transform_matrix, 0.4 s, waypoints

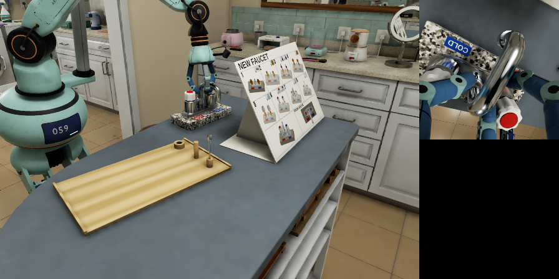R 470 328 959, 18 -8 -98, -11 -99 6, 36, tips 0 -26 147, 23 13 146, -22 13 147. Camera 1140 -494 1292, -55 70 -45, 79 62 0
matrix: 0.977 -0.112 0.181 0.470 -0.100 -0.992 -0.076 0.328 0.188 0.056 -0.981 0.959; gripper: 0.036; thumb: 0.000 -0.026 0.147; index: 0.023 0.013 0.146; middle: -0.022 0.013 0.147

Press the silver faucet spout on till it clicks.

matrix: 0.977 -0.112 0.181 0.466 -0.100 -0.992 -0.076 0.330 0.188 0.056 -0.981 0.979; gripper: 0.037; thumb: 0.000 -0.027 0.147; index: 0.022 0.013 0.146; middle: -0.023 0.013 0.147
